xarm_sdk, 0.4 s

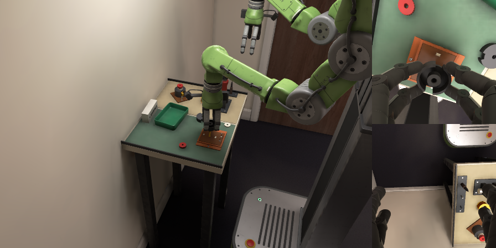R 325 -324 204, 0 0 -100, 0 100 0, 126, tips 18 -74 147, 18 74 147, -18 74 147, -18 -74 147. L 374 78 71, 0 0 -100, 36 -93 0, 29, tips 19 22 146, 18 -23 146, -18 -23 146, -18 23 146. Base. Camera 168 885 761, 27 -72 -64, -94 -34 0
right.set_servo_cartesian([324.8, -324.0, 204.3, 179.9, -0.1, 180.0])
right.set_gripper_position(850)
right.move_thumb(18.4, -73.8, 146.7)
right.move_index(18.4, 73.7, 146.7)
right.move_middle(-18.4, 73.7, 146.7)
right.move_ring(-18.4, -73.6, 146.7)
left.set_servo_cartesian([373.9, 78.2, 70.6, -179.9, -0.3, 21.0])
left.set_gripper_position(195)
left.move_thumb(18.9, 22.4, 145.8)
left.move_index(18.4, -22.5, 145.7)
left.move_middle(-18.4, -22.6, 145.9)
left.move_ring(-18.4, 22.7, 145.9)
base.move(0.0, 0.0, 0.0)

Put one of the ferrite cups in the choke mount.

right.set_servo_cartesian([325.0, -324.0, 204.2, 179.9, -0.1, 180.0])
left.set_servo_cartesian([373.5, 78.6, 46.3, -179.9, -0.2, 21.0])
left.set_gripper_position(96)
left.move_thumb(18.6, 14.0, 143.2)
left.move_index(18.4, -9.8, 141.9)
left.move_middle(-18.4, -9.0, 141.3)
left.move_ring(-18.4, 9.1, 141.3)
base.move(0.1, -0.1, 0.0)
